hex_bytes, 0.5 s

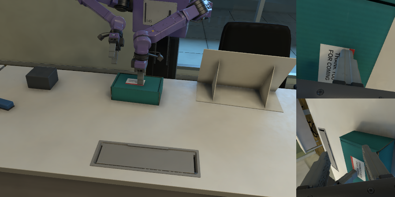R -156 587 1259, -5 61 -79, 9 79 61, 60. L -12 657 1151, -1 100 -4, -15 -4 -99, 0. Base. Camera 1483, 2 55 84, 100 -4 0

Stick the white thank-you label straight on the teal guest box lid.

8008037FD8008008005C07FD6CE78F800800800FF8800800800
